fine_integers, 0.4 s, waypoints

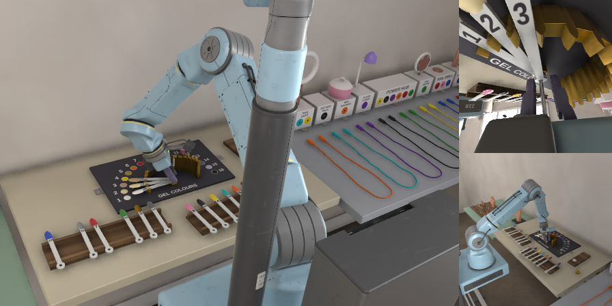R 542 -4 838, -19 -43 -88, 92 -39 -1, 22. Base. Camera -444 513 1679, 68 -48 -56, -53 -84 8
54174,-408,83767,23440,15628,-5891,2198,0,0,0

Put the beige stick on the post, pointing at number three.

54110,-375,87149,23430,15620,-5854,2198,1,25,0
